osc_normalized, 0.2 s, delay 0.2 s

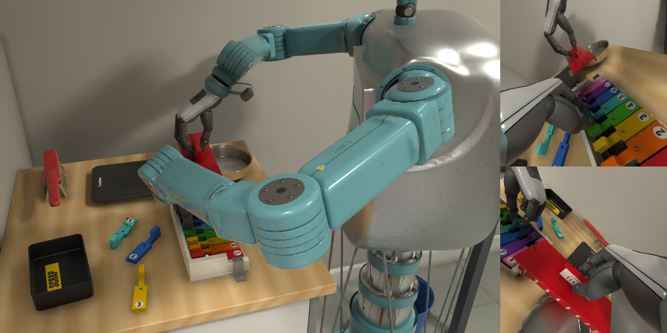R 484 -38 105, 0 0 -100, 91 41 0, 8, tips 16 34 125, 24 58 125, 7 57 126. L 457 176 44, -12 -9 -99, -39 92 -3, 0, tips 16 -35 124, 16 -57 126, 7 -44 66. Base. Camera 233 975 641, 10 -86 -49, -99 -12 0

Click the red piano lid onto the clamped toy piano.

[0.000, 0.000, 0.000, 0.000, 0.000, 0.000, 1.00, 0.000, 0.000, 0.000, 0.000, 0.000, 0.000, 0.000, 0.000, 0.000, 0.000, 0.000, 0.000, 0.000, 0.000, 0.000, 1.00, 0.002, 0.023, 0.004, -0.002, -0.024, 0.008, 0.000, 0.000, 0.000, 0.000, 0.000, 0.000]
